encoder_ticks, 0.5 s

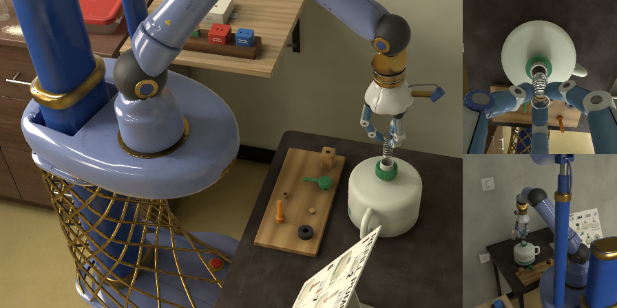R joints -50 37 -44 91 29 60 99, 540 171 236, 5 1 -100, -17 -98 -2, 15, tips 0 -15 146, 13 7 146, -14 8 146. Torso joints 502. Base. Camera 932 -885 1328, -42 56 -71, 85 53 -9
1476,2471,1545,3085,2376,2734,3171,15,0,-15,146,13,7,146,-14,8,146,502,0,0,2048

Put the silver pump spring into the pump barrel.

1498,2501,1556,3039,2379,2784,3178,0,0,-6,142,2,1,140,-3,2,141,502,0,0,2048
